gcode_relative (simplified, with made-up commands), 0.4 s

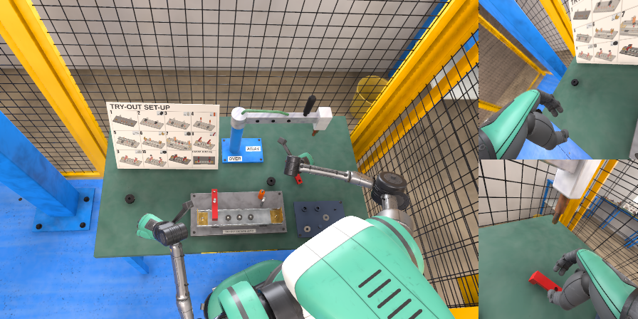R 460 -286 74, 22 1 -98, 2 -100 0, 36, tips 15 21 125, 24 72 125, 6 72 125, -10 40 66, -21 39 59. L 409 331 169, 0 0 -100, -82 -58 -1, 33, tips 15 -23 125, 23 -71 125, 6 -71 126, -10 -40 66, -21 -39 59. Base. Camera 54 286 1336, 37 -26 -89, -43 -90 8

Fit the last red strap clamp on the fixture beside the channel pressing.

T1 G91 G1 X0.8 Y0.1 Z-6.9 A0.2 B-0.6 C-3.4 S35.7
